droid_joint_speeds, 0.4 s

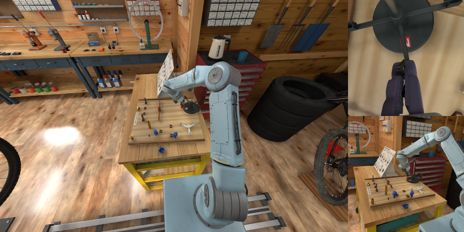R joints 12 47 42 93 -92 82 -78, 638 40 111, 21 -48 -85, -92 -39 -1, 4. Torso joints 536. Base. Camera 19 176 662, 67 -8 -74, -11 -99 0

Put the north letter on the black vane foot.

[-0.01, 0.03, -0.02, 0.00, -0.02, -0.03, 0.04, 1.00, 0.000, 0.000, 0.000, 0.000]
